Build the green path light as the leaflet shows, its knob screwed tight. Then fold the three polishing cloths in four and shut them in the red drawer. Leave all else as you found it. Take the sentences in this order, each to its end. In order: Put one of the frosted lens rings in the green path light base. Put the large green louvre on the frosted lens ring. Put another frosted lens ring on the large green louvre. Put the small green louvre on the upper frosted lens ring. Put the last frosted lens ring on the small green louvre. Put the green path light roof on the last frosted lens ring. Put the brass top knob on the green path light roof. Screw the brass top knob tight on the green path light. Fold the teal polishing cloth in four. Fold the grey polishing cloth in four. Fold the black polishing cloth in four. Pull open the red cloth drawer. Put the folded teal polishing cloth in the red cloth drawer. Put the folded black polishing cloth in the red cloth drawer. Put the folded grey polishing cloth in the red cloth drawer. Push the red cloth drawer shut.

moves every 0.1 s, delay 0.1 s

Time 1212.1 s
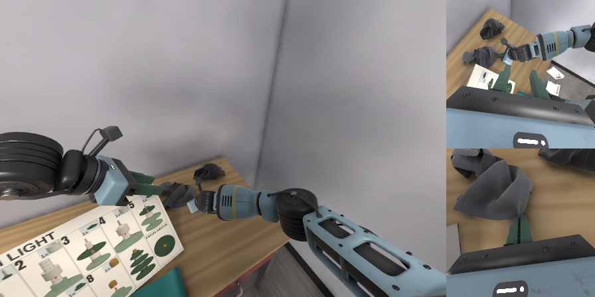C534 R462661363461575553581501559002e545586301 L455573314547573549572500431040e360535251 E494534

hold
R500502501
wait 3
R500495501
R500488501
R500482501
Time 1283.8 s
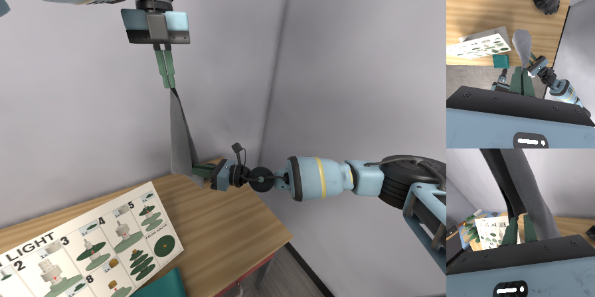C534 R473582337405509529530523593014e598559301 L467519341500600500596500528002e433493278 E494534

R503500499
R503500499
hold
hold
hold
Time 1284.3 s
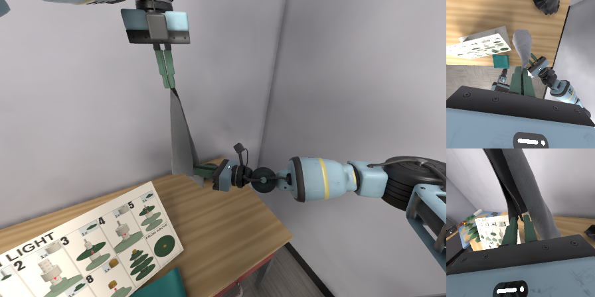C534 R474582337405509529530523593014e599559301 L467519341500600500596500528002e433493278 E494534

hold
hold
hold
hold
hold
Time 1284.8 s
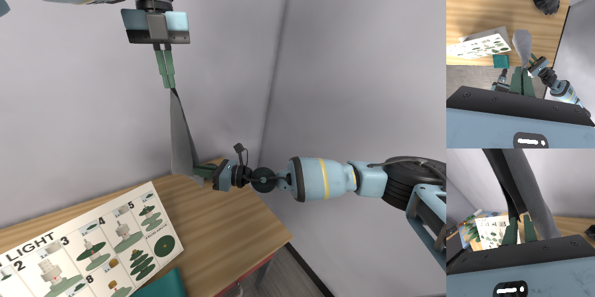C534 R474582337405509529530523593014e599559301 L467519341500600500596500528002e433493278 E494534

hold
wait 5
R494499502
R487498503
R484498504
R486499504
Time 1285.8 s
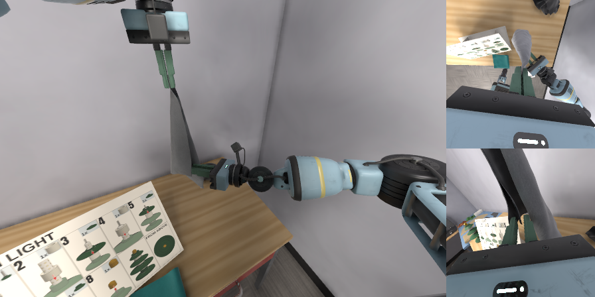C534 R470582337405508529530523593014e595558303 L467519341500600500596500528002e433493278 E494534

R492499502
hold
hold
R500500500
hold
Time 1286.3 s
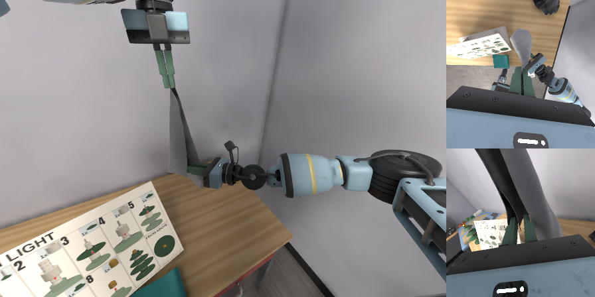C534 R467581338405509529530523593014e592557304 L467519341500600500596500528002e433493278 E494534

hold
hold
hold
hold
hold
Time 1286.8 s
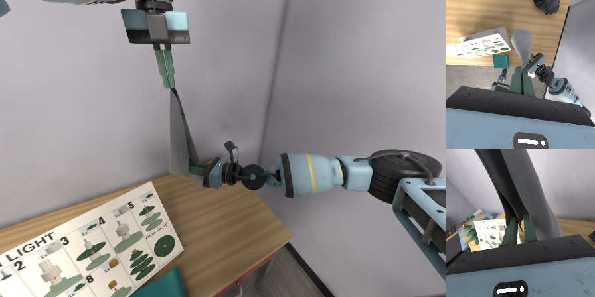C534 R467581338405509529530523593014e592557304 L467519341500600500596500528002e433493278 E494534

hold
hold
hold
R500500500500500500493
R500500500500500500486
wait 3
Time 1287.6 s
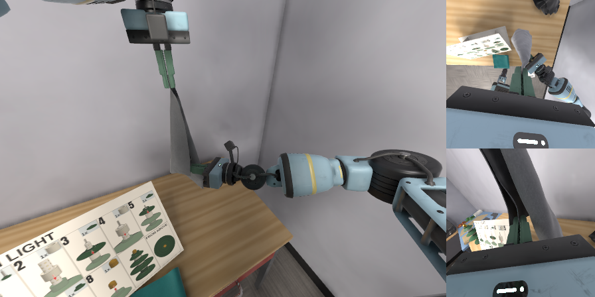C534 R467581338405509529530523593002e592557304 L467519341500600500596500528002e433493278 E494534

hold
R509499505503498496500 L499502499502505502500
R517498510505496491500 L497504499503510503500
R521497511506496489500 L496504498503511503500
R520499510506496489500 L496505498502511503500
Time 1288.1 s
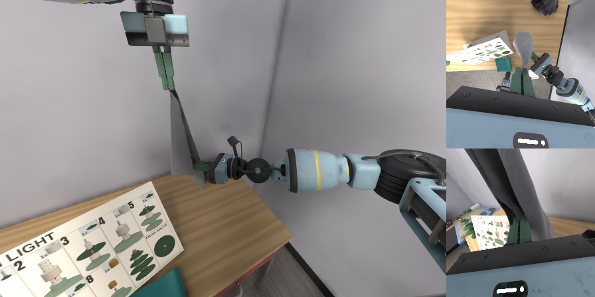C534 R473581341405517525528514595002e597555302 L466521340497600503599502516002e430492276 E494534

R520499511506496489500 L496505499502511503500
R520498512506496489500 L496505499503511503500
R520497511506496490500 L496505499503511504500
R520498511506496489500 L496505499503511504500
R520499511505496489500 L499508499503511503500
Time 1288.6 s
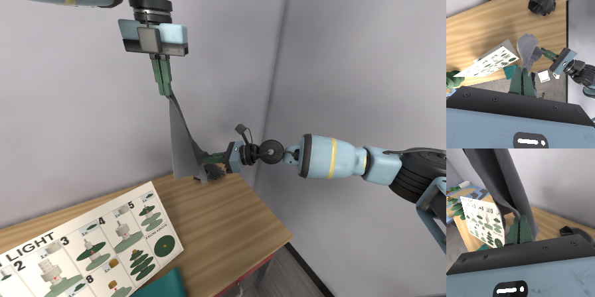C534 R484580347408534521522498598002e602553299 L464524340492599510600509496002e425491274 E494534

R520498512506496489500 L500511500503511503500
R520499511506496489500 L500513500502511503500
R520498511506496489500 L501513500502511503500
R521498511506496490500 L501513500503511503500
R521498512506496490500 L501513500503512503500
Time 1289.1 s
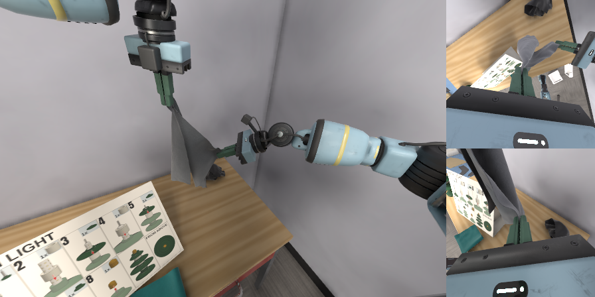C534 R495579354415549519512483598002e605549298 L464530340489598517596515476002e420491274 E494534

R521499511505496489500 L500513500503512503500
R521498511505496489500 L501513501502511503500
R521498512506496489500 L504516502502511503500
R521499512506496489500 L507520503503511503500
R521499512506496489500 L508521503503511503500
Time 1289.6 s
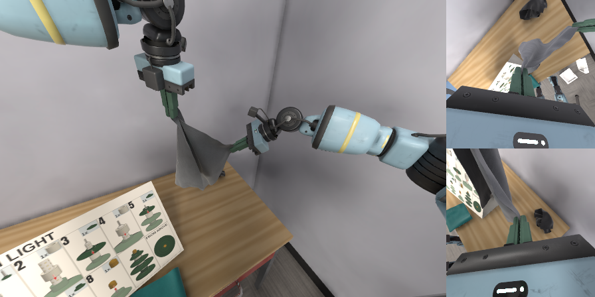C534 R507578360425564519500472596002e605544297 L466539341487596525587522457002e416493274 E494534

R521499511506496489500 L508520503503511503500e500502502
R521498511506496489500 L508520503503511503500
R521498512506496489500 L508520503502511504500
R521499512506496489500 L508522503502511504500
R521499512506496489500 L508521504503512503500
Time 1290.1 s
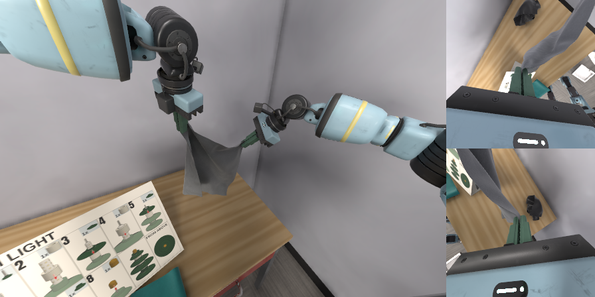C534 R519577367438576521486463592002e605540298 L470551342487594532575530441002e417495277 E494534

R520500512505496490500 L509521505503511502500
R518500512505496491500 L510522506502509502500
R517501512505497491500 L511522507502509503500
R516501512504497492500 L511522507502509503500
R516500512504497492500 L510522507502509502500
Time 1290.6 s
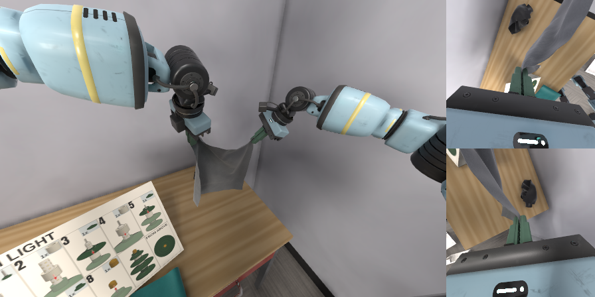C534 R529578373450583524473458587002e603537298 L476563346489592538561537430002e419500281 E494534

R517500512505497491500 L510522507502509502500
R517500512505497491500 L510522507503509503500
R517501512505497491500 L511522507503509503500e510507507
R517501512505497491500 L511522507502509502500e509507506
R516500511504497492500 L510520506502509502500
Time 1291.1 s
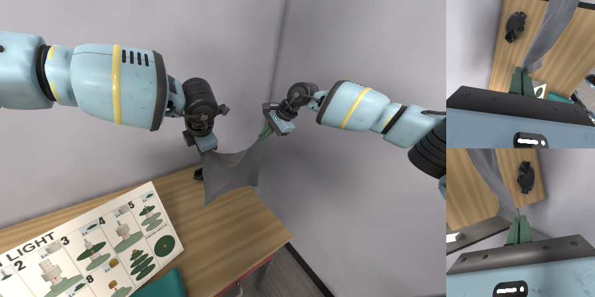C534 R538578380463588530461456581002e601535299 L482575350491590544547542422002e423505286 E494534

R509499507503498495500 L506512504
R503502502
hold
hold
hold
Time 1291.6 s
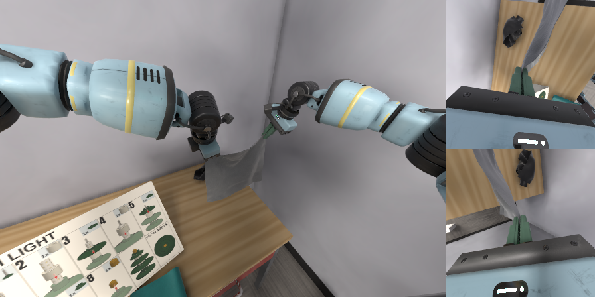C534 R541578382466589531457456579002e600535299 L483578351493589545543544421002e425506287 E494534

hold
hold
hold
hold
hold
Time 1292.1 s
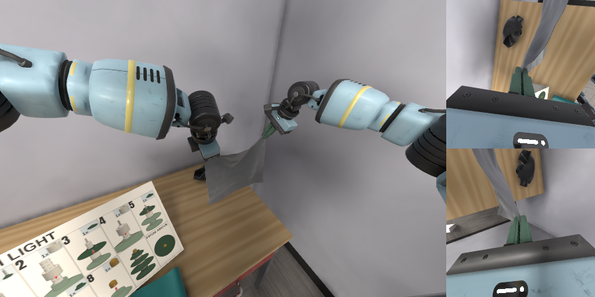C534 R541578382466589531458456579002e600535299 L483578351493589545543544421002e425506287 E494534

hold
hold
hold
R500510501 L498510501
R500520502 L497519501
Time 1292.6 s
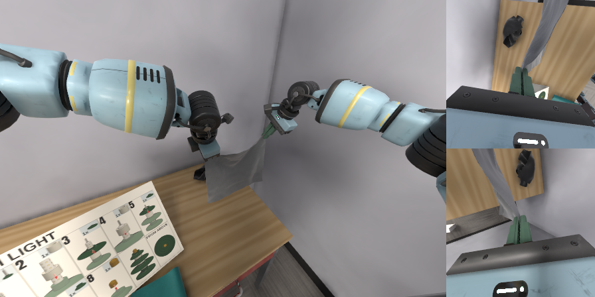C534 R540579382466589531458456579002e600536300 L483580351493589545543544421002e424507287 E494534

R500525503 L497524502
R500521502500499500500 L498522501
R503519496499499499500 L502519494499501500500
R506516490499500499500 L505516489
R508515487 L507515486499500500500
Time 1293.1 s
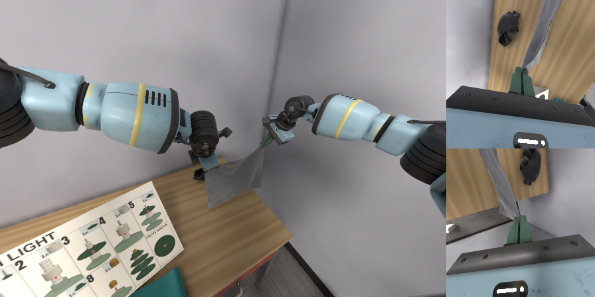C534 R542591381467589530457457579002e602541299 L483591349493589545542543420002e425511290 E494534

R508516486499500500500 L507515486
R507515487498500500500 L507515487499500499500
R508514487498500499500 L507515486498500499500
R509513483e514500491 L508513483498500499500
R511511480498499499500 L510511480498500499500
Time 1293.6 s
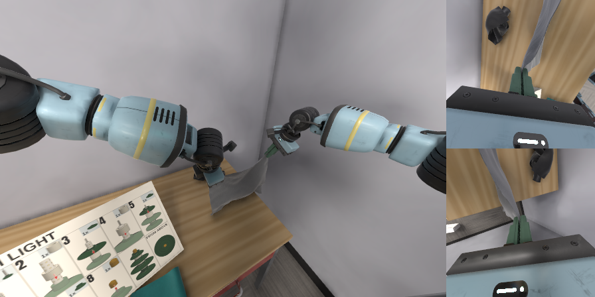C534 R546599373468590528457459580002e610543294 L487599341494590542543540419002e427513291 E494534

R512509479498500499500 L511509479498500499500e509498500
R512508479498500499500 L511509479498500499500
R512509479497499499500 L511509478498501499500
R512510479497499498500 L511509479497501499500
R511510479498500498500 L511509479497500499500
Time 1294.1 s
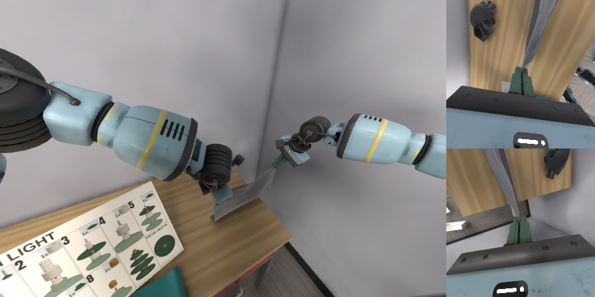C534 R553604361470592524455464582002e618544288 L493604329496592539544536418002e431513291 E494534

R511510479498500499500 L512510479498500499500
R511510480498500499500 L512511480498500499500
R510511482497500499500 L510511482498500499500
R510512483497500499500 L509512482498500499500
R510512482497500499500 L509512482497500499500
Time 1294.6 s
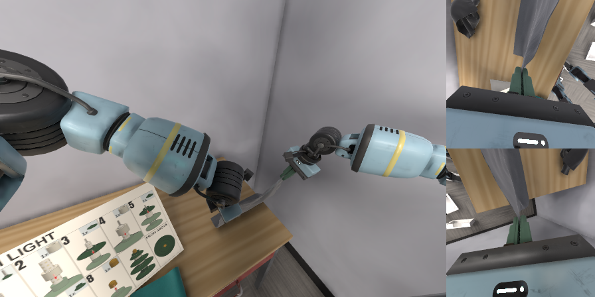C534 R559610350472594521455468583002e624546281 L499610318498594535545533417002e436515292 E494534

R510512482498500498500 L510512482497500499500
R510512482498500498500 L510512482498500498500e511504501
R510512482497500499500 L510512483498500498500
R509512482497499499500 L509511483497501499500
R510513482497499498500e507500490 L509512482497501499500
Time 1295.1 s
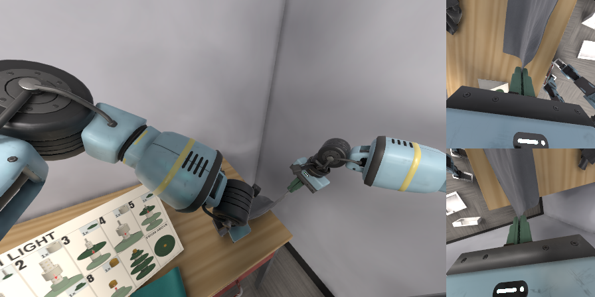C534 R564616341474595516454473585002e629548275 L504617309500595531545527415002e442519293 E494534

R510512482 L509512482498500499500
R510513482498500499500 L510514482498500499500
R510517482497500499500 L510516482498500499500
R510517482498500499500 L510517482498500498500
R510517482498500499500 L510517482498500498500e509518505
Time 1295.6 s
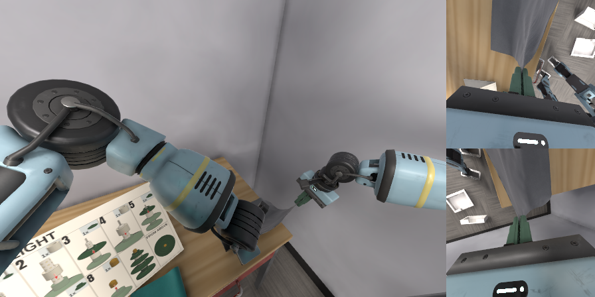C534 R569625331476596513453477586002e633550269 L510625299502596527546523414002e448524295 E494534

R510517482498500499500 L510517481498500499500e506525506
R509516483498500499500 L509516483498500499500e507522505
R505508490499500499500 L506509490e506510501
hold
R500499500
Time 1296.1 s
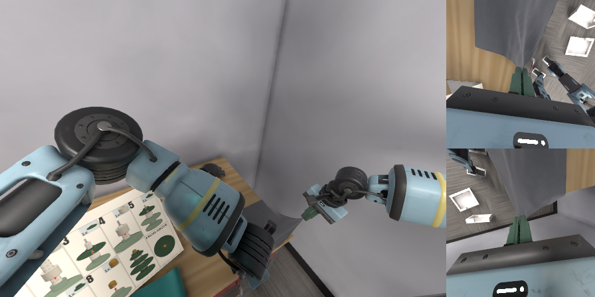C534 R573630324477597510453480586002e635551264 L513631292504597525546521414002e451532296 E494534

hold
hold
hold
hold
hold
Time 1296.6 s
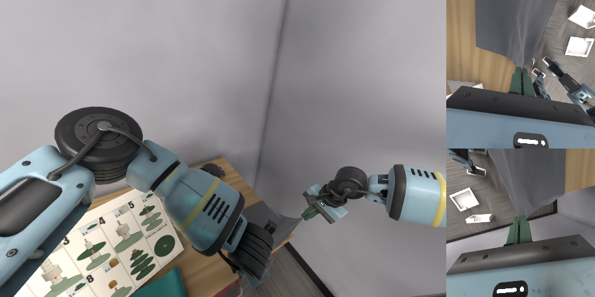C534 R573631324477597510453480586002e635551264 L513631292504597525546520414002e451532296 E494534

hold
hold
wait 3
R498502509499500498500 L497501508498500500500
R496504517498500497500 L495503516496500500500
R495504521498501497500 L494504520495500500500
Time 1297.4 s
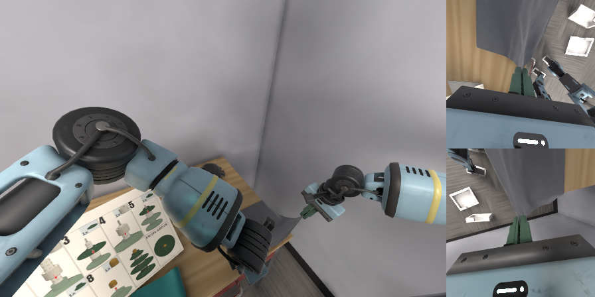C534 R572631327479597509453482586002e633552269 L512631295503597522546518413002e449533297 E494534

R495504521498501497500 L495504520496500500500
R496503518499500497500 L496503517497499500500
R496503515499500497500e487497518 L496503515497499500500
R496503515499500497500 L495503515497500499500
R496503516499500498500 L495503515497500499500
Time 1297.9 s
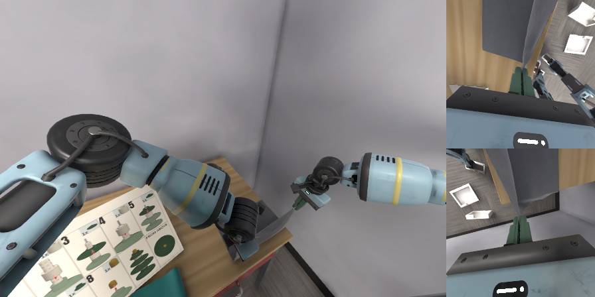C534 R570633337485599506453487587002e626551279 L510633305503599516547513413002e443536298 E494534

R495503515498500498500 L495503514497500500500
R495503514498500498500 L496503514498500500500
R495505514499500498500 L495505513498500500500
R495507513499500498500 L494507513497500500500
R495507513499500497500 L494508513497500500500
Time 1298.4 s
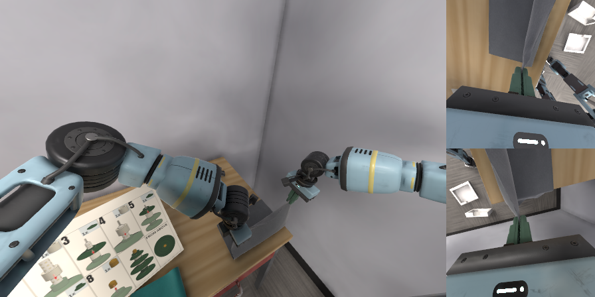C534 R567636345488599503452491588002e619552287 L507636312503599511547508412002e440540299 E494534

R494507513499500497500 L494507514498500500500
R494508513499500498500 L494507513498500500500
R495508513499500498500 L494508512498500500500
R495509512499500498500 L495510511497500500500
R495511510498500498500 L495511510
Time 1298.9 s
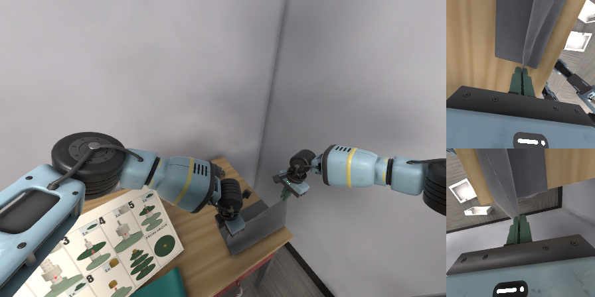C534 R564640352492600501452495588002e611555294 L503641319503600506547504412002e438546299 E494534

R495512509498500498500 L495511509498500499500
R495511509 L495511509498500499500
R495511509499500499500 L495511509498500499500
R496511509498500498500 L495512508498500499500
R496514509 L496514508
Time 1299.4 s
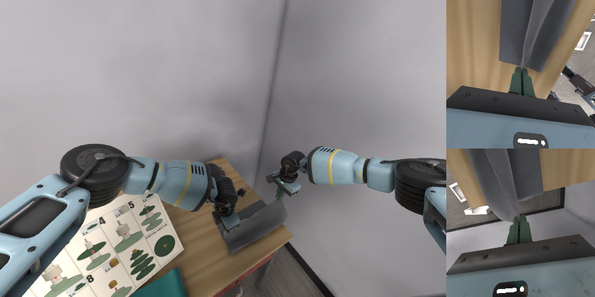C534 R561647357495600498452499588002e602559299 L501647324504600503547500412002e436552300 E494534

R496517508 L496516508
R496518507 L496518508
R496516507 L496517507
R498510505 L497511504
R499504502 L499503502
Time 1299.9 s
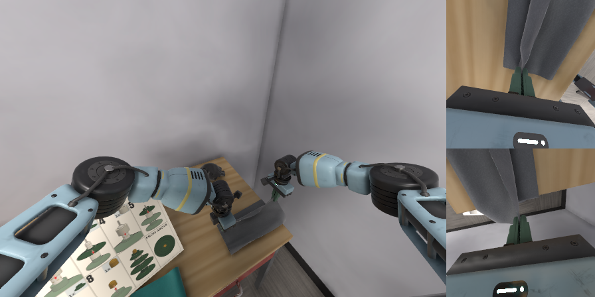C534 R559655361496600498452500588002e596565301 L499655328504600502547500412002e437559299 E494534

hold
R500500499
hold
hold
hold
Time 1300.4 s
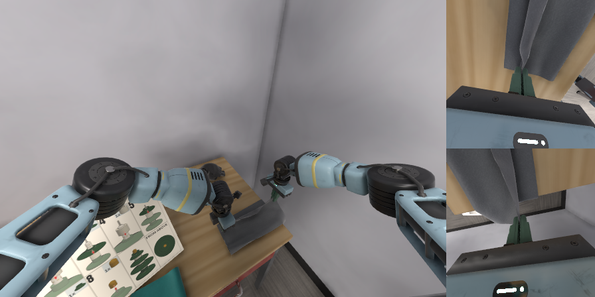C534 R559655361496600498452500588002e596565302 L499655328504600503547500412002e437559299 E494534

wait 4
R500501501499500500500 L500501500496500498500
R499502502498500499500 L499503501494500496500
R498503503498500499500 L499504501493500496500
R498503503498500499500 L499503501493500496500
R500503502498501499500 L499503501493500496500
